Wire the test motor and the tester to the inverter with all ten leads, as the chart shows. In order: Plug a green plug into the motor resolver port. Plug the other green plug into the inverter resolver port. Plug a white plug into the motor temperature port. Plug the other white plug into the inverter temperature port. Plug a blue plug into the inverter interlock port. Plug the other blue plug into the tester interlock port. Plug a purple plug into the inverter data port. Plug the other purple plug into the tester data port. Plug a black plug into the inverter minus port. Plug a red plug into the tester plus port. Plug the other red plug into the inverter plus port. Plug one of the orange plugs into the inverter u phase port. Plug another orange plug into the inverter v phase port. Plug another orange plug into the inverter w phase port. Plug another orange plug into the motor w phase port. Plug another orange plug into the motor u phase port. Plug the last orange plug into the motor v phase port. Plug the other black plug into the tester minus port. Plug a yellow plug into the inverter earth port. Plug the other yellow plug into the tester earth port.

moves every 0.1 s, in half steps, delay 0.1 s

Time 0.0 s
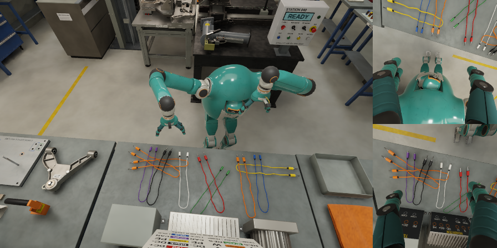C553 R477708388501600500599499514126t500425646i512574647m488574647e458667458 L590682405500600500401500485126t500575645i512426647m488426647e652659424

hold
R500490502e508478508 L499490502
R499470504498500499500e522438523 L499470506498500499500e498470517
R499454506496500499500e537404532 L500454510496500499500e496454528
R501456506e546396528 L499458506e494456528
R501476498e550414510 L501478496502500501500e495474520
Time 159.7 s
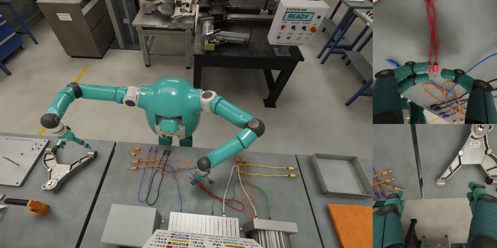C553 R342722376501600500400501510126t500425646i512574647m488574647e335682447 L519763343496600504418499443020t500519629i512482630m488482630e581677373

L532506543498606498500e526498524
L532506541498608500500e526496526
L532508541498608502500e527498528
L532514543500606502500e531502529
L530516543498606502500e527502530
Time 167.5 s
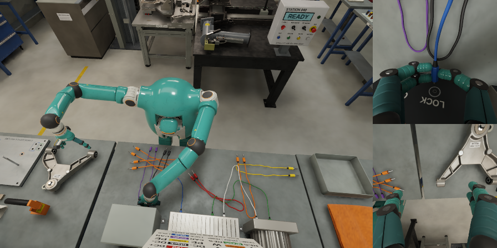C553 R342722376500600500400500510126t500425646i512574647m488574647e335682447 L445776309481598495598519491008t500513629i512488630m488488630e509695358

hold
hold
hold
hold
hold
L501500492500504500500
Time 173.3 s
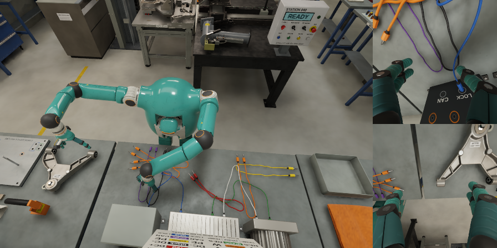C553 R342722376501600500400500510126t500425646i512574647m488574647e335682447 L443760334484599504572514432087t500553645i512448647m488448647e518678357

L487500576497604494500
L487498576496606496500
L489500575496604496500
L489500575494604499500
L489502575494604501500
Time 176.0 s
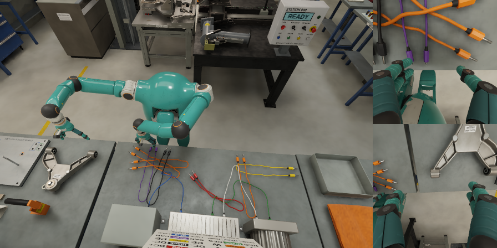C553 R336722390501600500401501510126t500425646i512574647m488574647e330683460 L429773407501600501401500515087t500553645i512448647m488448647e491687375

hold
hold
hold
hold
hold
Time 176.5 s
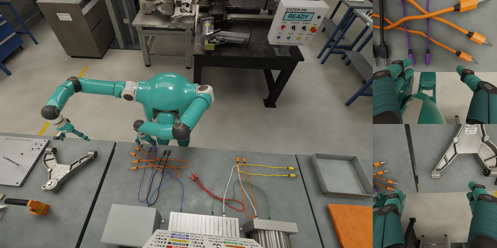C553 R337722388500600500400500510126t500425646i512574647m488574647e330683460 L430773405500600501401500515087t500553645i512448647m488448647e492687375

hold
L498500502500500504500
L490504503498502518500
L482510506495506533500
L486518505497504528500
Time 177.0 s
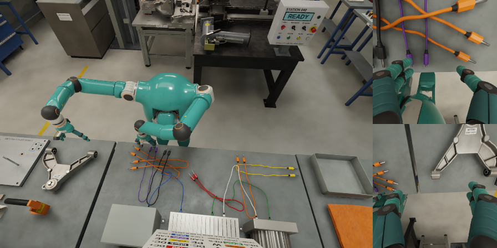C553 R337722388501600500400500510126t500425646i512574647m488574647e330683460 L429774406495600501401495516087t500553645i512448647m488448647e493687374

L494526505499502516500
L502524500
L508518497
L518512496
L522504496
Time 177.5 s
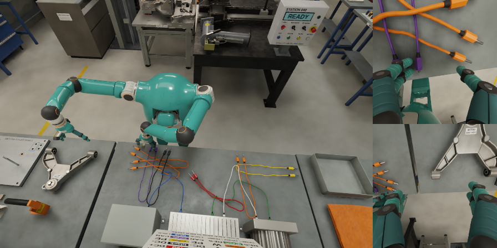C553 R337722388501600500400500510126t500425646i512574647m488574647e330683460 L427779406481598500404481518087t500553645i512448647m488448647e497691372

L522500496
L520500496
L512500499
L504500500
hold
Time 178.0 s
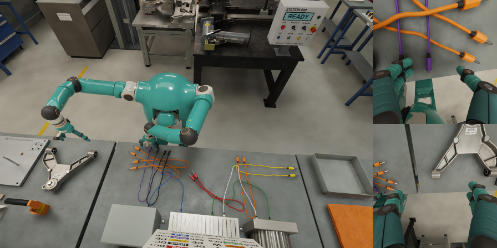C553 R337722388501600500400500510126t500425646i512574647m488574647e330683460 L432780405480598500404481518087t500553645i512448647m488448647e501691371

hold
L500490500t500491499i500508500m500508499
L498482498498500498500t500487493i500511495m500512494
L500484496497500490500i500512494m500512492
L503494494496498480500t500494494i500513486m500514486
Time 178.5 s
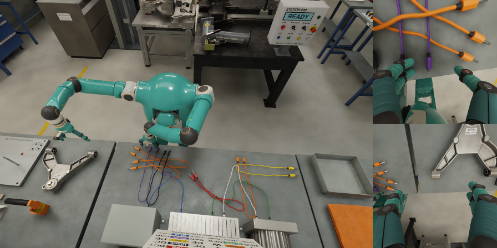C553 R337722388500600500400500510126t500425646i512574647m488574647e330683460 L432778405481598499403482518073t500545643i512455646m488455645e501689371

L505504491496498476500t500492492i500512488m500512489
L507510493496500476500t500490491i500510491m500511493
L506508495497500484500t500492493i500510497m500509498
Lt500496496i500506499m500506499
Lt500497499i500505500m500505500
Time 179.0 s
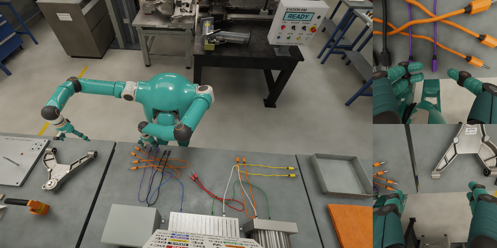C553 R337722388500600500400500510126t500425646i512574647m488574647e330683460 L434778403499600496402500518040t500530631i512473631m488474631e494688374

Lt500496500i500505500m500505500
Lt500493501i500505500
hold
Lt500496500
Lt500497500
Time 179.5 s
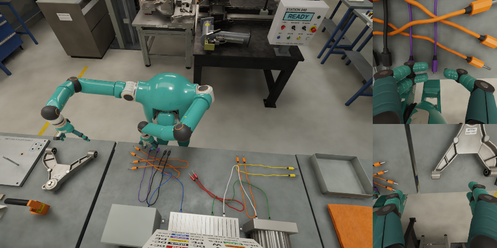C553 R337722388500600500400500510126t500425646i512574647m488574647e330683460 L434778403499600495402500518025t500523630i512481631m488481631e493688374

Lt500499498i500503499m500503499
Lt500498500i500501500m500501500
Lt500499500
Li500499500m500499500
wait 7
L498514502506500499500
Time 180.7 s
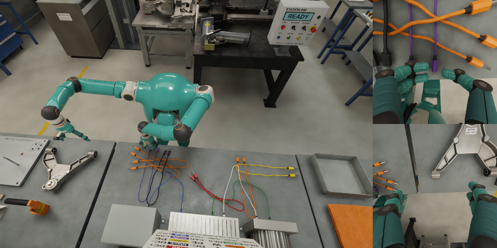C553 R337722388500600500400500510126t500425646i512574647m488574647e330683460 L434778403499600495402500518021t500520630i512482631m488482630e493688374

L498528502510500499500
L498534500510500497500
L500534500506500497500
L500530500
L500522500
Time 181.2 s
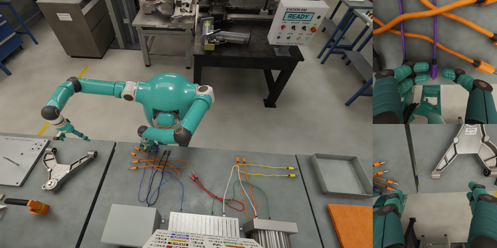C553 R337722388500600500400500510126t500425646i512574647m488574647e330683460 L434786404501600502402501518021t500520630i512482631m488482630e493694374

L500510500
hold
hold
L500502500t500495500i500505500m500505500
hold
Lm500505500
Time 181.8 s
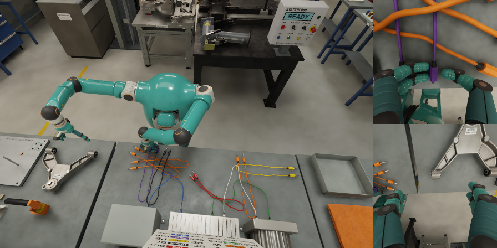C553 R337722388501600500400500510126t500425646i512574647m488574647e330683460 L434788404501600502402500518019t500519629i512483630m488482630e493696374

Lt500497500i500504500m500505500
Li500504500m500505500
Lt500502500i500499500m500502500
Lt500499498i500501499m500502498
Lt500495497i500504498m500504497
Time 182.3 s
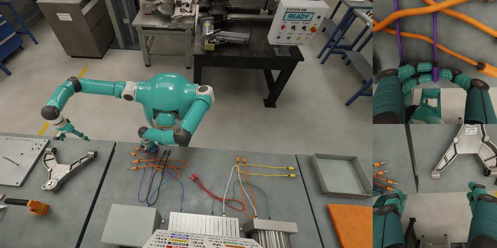C553 R337722388500600500400500510126t500425646i512574647m488574647e330683460 L434788404501600502402500518010t500515629i512487630m488488631e493696374

Lt500491496i500506497m500505497
hold
Li500507498m500506498
Lm500507497
L500502500
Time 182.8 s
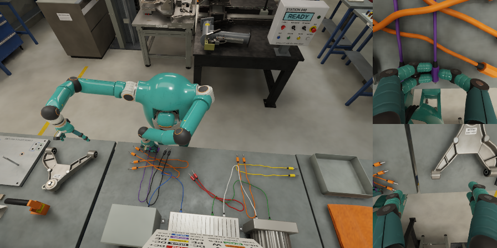C553 R337722388500600500400500510126t500425646i512574647m488574647e330683460 L434788404501600502402500518008t500513628i512488630m488489630e493696374

Lt500493496i500507497
hold
hold
L500498500
L500494500
L500484498
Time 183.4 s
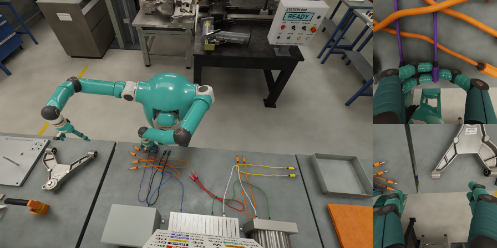C553 R337722388500600500400500510126t500425646i512574647m488574647e330683460 L434788404501600502402501518008t500514628i512488630m488489630e493696374

L500470498e506474497
L502456498e508464497
L502444498
L506436495
L507430493
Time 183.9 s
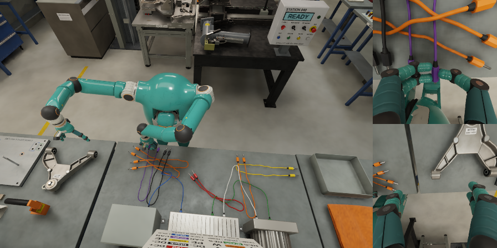C553 R337722388500600500400500510126t500425646i512574647m488574647e330683460 L434777403500600502402500518008t500514628i512488630m488489630e495689373

L511422489500490500500
L517408486500472500500
L522398482500450500500
L526396479502434500500
L528398477502426498500e551426511
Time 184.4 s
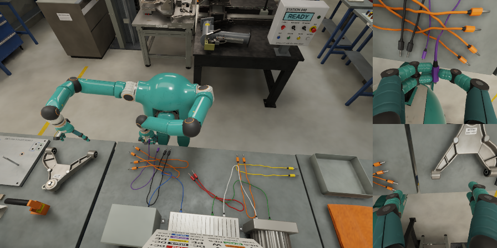C553 R337722388501600500400501510126t500425646i512574647m488574647e330683460 L439752399499600502400499491008t500514628i512488630m488489630e504674372

L532400475500422498500
L534400473500422498500
L538402472500422498500
L537402470500422498500
L539402470500422498500
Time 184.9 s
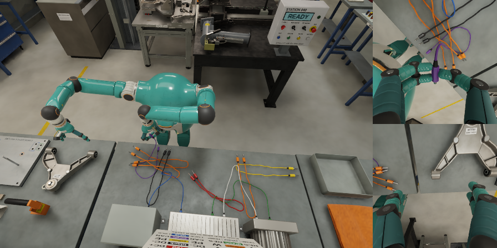C553 R337722388501600500400501510126t500425646i512574647m488574647e330682460 L448725392498600501432500426008t500514628i512488630m488489630e519655377

L538406472500426498500
L536408473500432500500
L530424477500450500500
L523446484500474498500t500493497i500508495
L513470489500490498500
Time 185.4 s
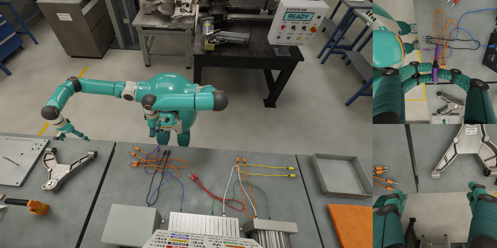C553 R337722388501600500400501510126t500425646i512574647m488574647e330682460 L458701386497600500484500401008t500514628i512488630m488489630e533642385

hold
L500498500
hold
hold
hold
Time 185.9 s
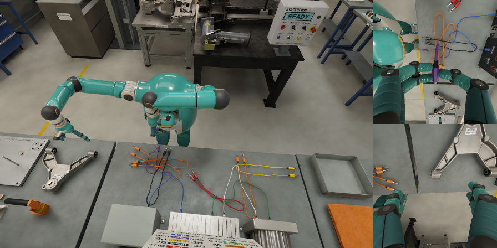C553 R337722388500600500400500510126t500425646i512574647m488574647e330682460 L459699385498600500487500401008t500514629i512489630m488489630e534641386

hold
hold
L513506487500498500500e512500501
L527512471500494500500e528506499
L546522454500482500500e544514496
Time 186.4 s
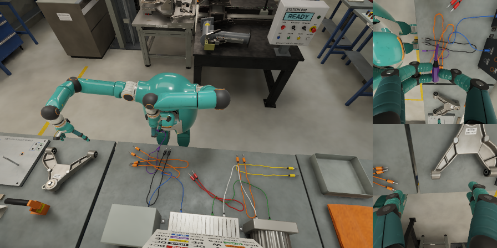C553 R337722388501600500400501510126t500425646i512574647m488574647e330683460 L460700383498600500488500401008t500514629i512489630m488489630e535641386

L564528436500468500500
L577544421500454502500
L583552416500444502500
L581564416500438500500
L577572419498436500500
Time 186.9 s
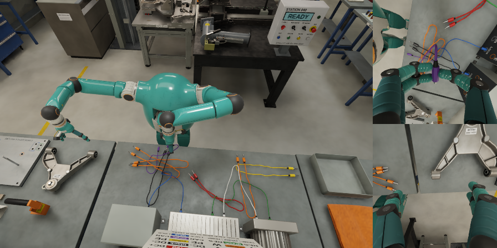C553 R337722388501600500400501510126t500425646i512574647m488574647e330683460 L479711364497600500526501404008t500514629i512489630m488489630e551648385

L571582423498438500500
L566588430498438500500
L560596432498438500500e523534492
L556602435496438502500e513536487
L550604437496438500500
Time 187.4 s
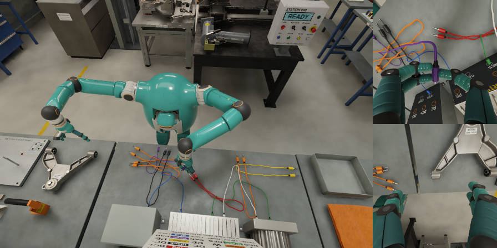C553 R337722388500600500400500510126t500425646i512574647m488574647e330683460 L498735344497600497576500435008t500514629i512489630m488489630e561658383

L548606437498438500500
L542602430498440500500
L535602424498444500500
L522598416496460500500
L507588407496480500500
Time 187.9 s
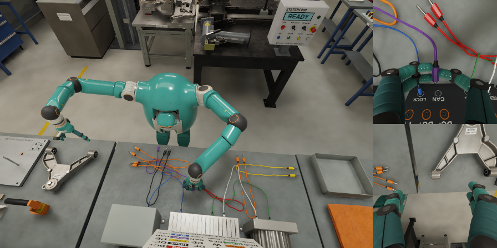C553 R337722388500600500400500510126t500425646i512574647m488574647e330683460 L510763325499600495599500484008t500514629i512489630m488489630e559672376

L495566404498492500500
L490546411
L490524435
L492508459
L496500478498502500500
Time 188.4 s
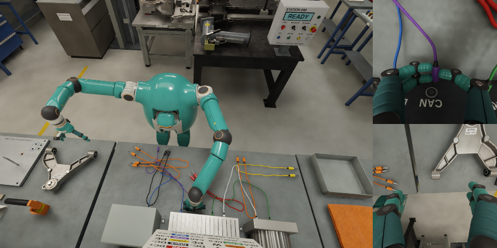C553 R337722388500600500400500510126t500425646i512574647m488574647e330683460 L509777303500600494600500491008t500514629i512489630m488489630e544691368

L497500490
hold
hold
hold
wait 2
L495498494500504500500
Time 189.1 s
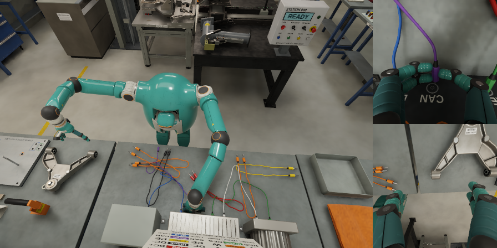C553 R337722388500600500400500510126t500425646i512574647m488574647e330683460 L509777301499600494600500490008t500514629i512489630m488489630e541693367

L491498491500508500500
L493500491
L497500492
L499500492
L499500492
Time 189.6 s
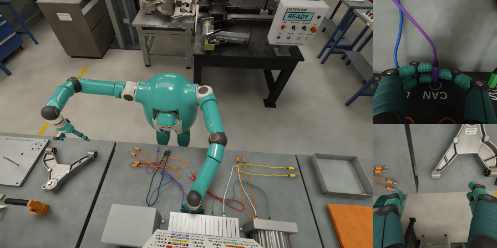C553 R337722388500600500400500510126t500425646i512574647m488574647e330683460 L507777299499600494599500487008t500514629i512489630m488489630e538695367

L499500490
L499498488
L499498488
L499500488
L499500490
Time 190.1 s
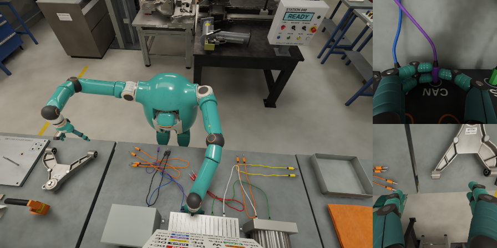C553 R337722388500600500400500510126t500425646i512574647m488574647e330683460 L507777297499600494599500487008t500514629i512489630m488489630e535697366

Lt500492496i500507497m500506498
hold
hold
L502500496t500496498i500504498m500503499
L502500500t500501500i500501500m500500499
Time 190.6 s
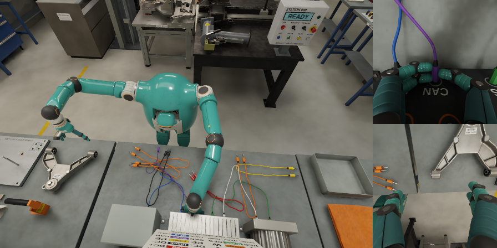C553 R337722388500600500400500510126t500425646i512574647m488574647e330683460 L507777297499600494599500487008t500514629i512488630m488490630e534697366

Lt500502500i500499500m500499500
L502500500t500503500i500497500m500497500
L502498504496496500500t500503500i500496500m500496500
L505496510492494501500t500503500
Li500497499
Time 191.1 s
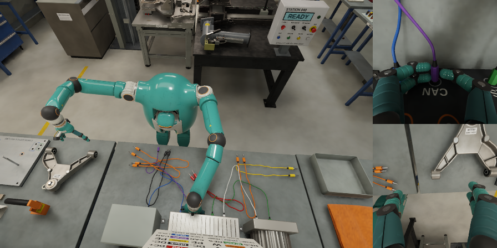C553 R337722388501600500400500510126t500425646i512574647m488574647e330683460 L507777297499600491599500489015t500518629i512485631m488486631e537696366

L502500504498498500500t500501500i500499499
L500502502
hold
Lt500495500i500503501
L500502500t500494500i500504501
L500504500i500504501
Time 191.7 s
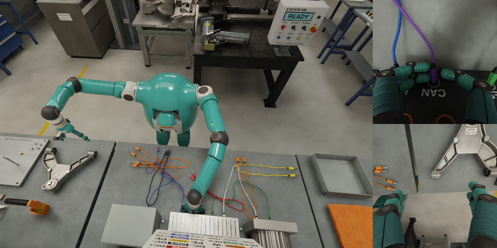C553 R337722388500600500400500510126t500425646i512574647m488574647e330683460 L508777298499599489599500490017t500518629i512483630m488484631e540693367

Lt500496500i500499500
Lt500497500
Lt500500499i500503499m500502499
Lt500496496i500509496m500506497
Lt500493495i500511495m500508496
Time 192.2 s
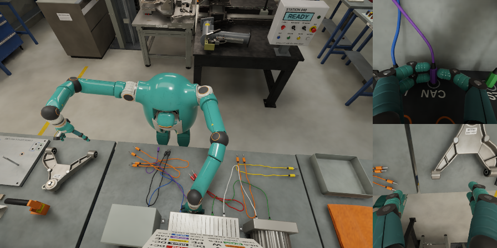C553 R337722388500600500400500510126t500425646i512574647m488574647e330683460 L508777298499599489599500490011t500512629i512484631m488484630e540694367

L500500496t500491494i500510495m500508496
L499498492t500490494i500510495m500508496
L499498486t500489493i500511495m500509496
L500498482t500488492i500512494m500510495
L500498480t500486491i500514493m500511494
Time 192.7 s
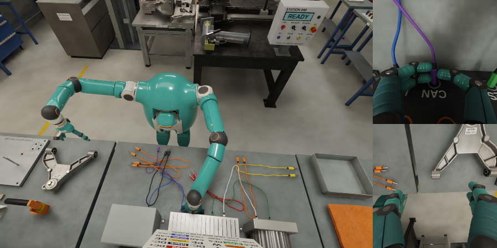C553 R337722388500600500400500510126t500425646i512574647m488574647e330683460 L508777298499599490599500490007t500512628i512488630m488488629e538695367

L500498482i500514492m500512493
Lt500486491
hold
hold
L499498494t500493496i500507497m500506497
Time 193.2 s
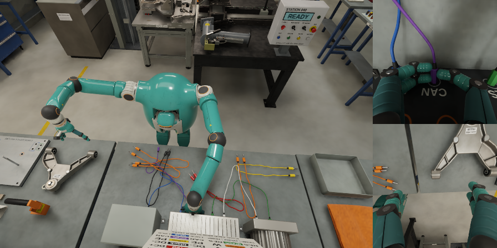C553 R337722389500600500400500510126t500425646i512574647m488574647e330683460 L508777297499599490599500490006t500511627i512488629m488488629e537696367

L500500500500500500500t500500501i500501500m500501500
L500500500t500501500i500499500m500499500
L500498500t500502500i500498500m500497500
L501486508t500503500i500496500m500496500
L502468520t500504500
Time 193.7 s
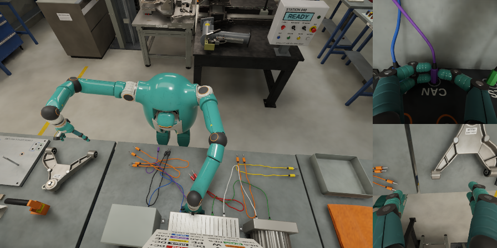C553 R337722388501600500400500510126t500425646i512574647m488574647e330683460 L507777297499599490599500490011t500514628i512486630m488485630e538695367

L496446545t500504500i500497500
L486436570500504500500t500503500i500498500m500498500e548418522
L467444594502522500500t500503501m500498501
L450462609504546500500
L442484610504574500500i500499501
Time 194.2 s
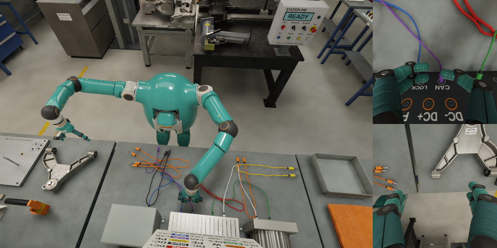C553 R337722388500600500400500510126t500425646i512574647m488574647e330682460 L502763315498599490598500478020t500519628i512482630m488482630e549678371

L441494598504594500500
L440502594504604500500
L440502594504606498500
L439504596502606498500e479496494
L436504594502606498500e469496491
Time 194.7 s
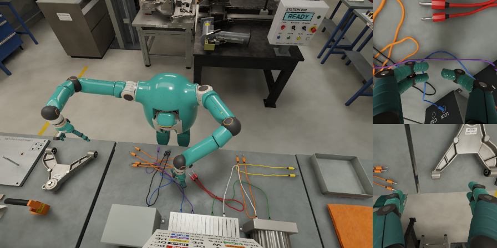C553 R337722388500600500400500510126t500425646i512574647m488574647e330682460 L486762342494600496543499410021t500520629i512481631m488481630e552674373

L438504594502606498500e463500489
L438502594502606498500
L438502594500606498500
L441506596500604498500
L441508596500604498500e429506491
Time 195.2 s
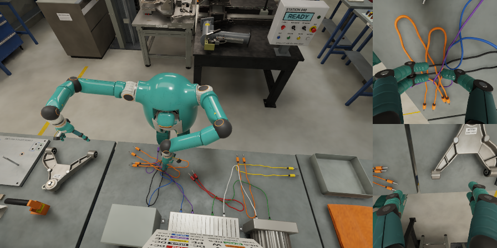C553 R337722388500600500400500510126t500425646i512574647m488574647e330683460 L469763367496600502447500415021t500520629i512481631m488481630e540674370

L440510594500606498500e421506493
L443520596498606500500e415514496
L446530593498600500500e412522500
L454544587500576500500
L461554578500548500500
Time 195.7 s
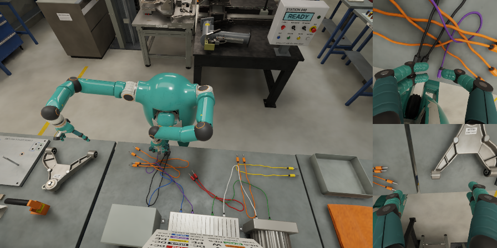C553 R337722388500600500400500510126t500425646i512574647m488574647e330683460 L453769393500600502400501494021t500520629i512481631m488481630e518677369

L475548557500522500500
L487530531500506502500
L495516514
hold
hold
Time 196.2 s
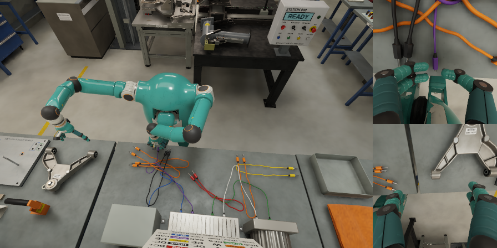C553 R337722388500600500400500510126t500425646i512574647m488574647e330682460 L449778404500600502400500510021t500520629i512481631m488481630e505685370

L500500500
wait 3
L498514498500494500500
L498526496500488500500
L498534496500490498500
L498536498498492500500
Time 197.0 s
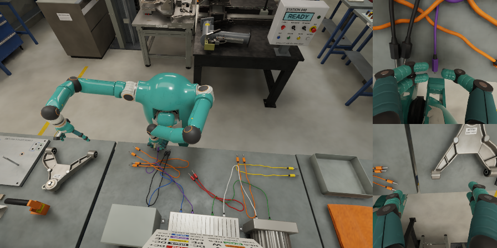C553 R337722388501600500400500510126t500425646i512574647m488574647e330682460 L448781404500600502400500505021t500520629i512481631m488481630e505687370

L500530500498496500500
L500522500
L500512500
hold
hold
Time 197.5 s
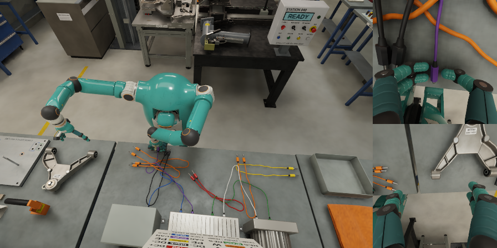C553 R337722388500600500400500510126t500425646i512574647m488574647e330682460 L448788403501600501400501501021t500520629i512482630m488481630e503692370

L500500498
L500500496
hold
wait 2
Lt500495500i500505500m500505500
hold
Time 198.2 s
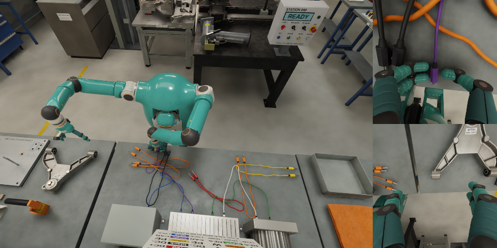C553 R337722388500600500400500510126t500425646i512574647m488574647e330682460 L448788403500600501400500502021t500520629i512482630m488481631e503692370

L500502500i500505500m500505500
Lt500497500i500505500m500505500
Li500505500m500505500
Lt500502500i500500501m500501500
Lt500499499i500501499m500502499
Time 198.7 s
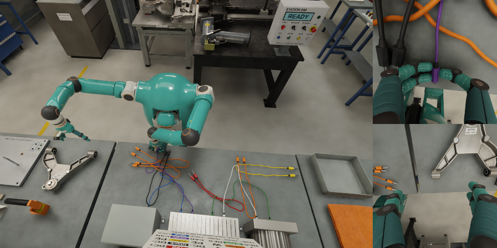C553 R337722388500600500400500510126t500425646i512574647m488574647e330682460 L448788403500600501400500502010t500515629i512488631m488488631e503692370

Lt500495496i500504497m500504497
Lt500491495i500506496m500506496
Lt500493496i500505497
Lt500493497i500506498m500506497
Lt500493497
